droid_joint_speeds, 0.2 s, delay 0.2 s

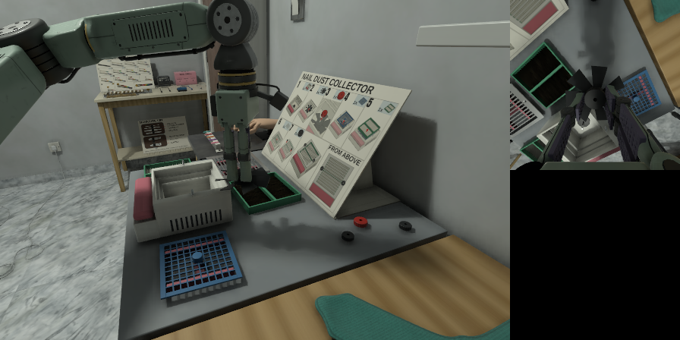R joints -73 109 77 112 67 94 2, 646 96 143, 1 0 -100, -70 -72 0, 34. Torso joints 584. Base. Camera 430 -333 362, 44 79 -43, 86 -50 -3

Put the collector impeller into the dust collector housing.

[-0.57, -0.12, -0.14, 0.04, 0.04, 0.16, 0.50, 0.82, 0.000, 0.000, 0.000, 0.00]
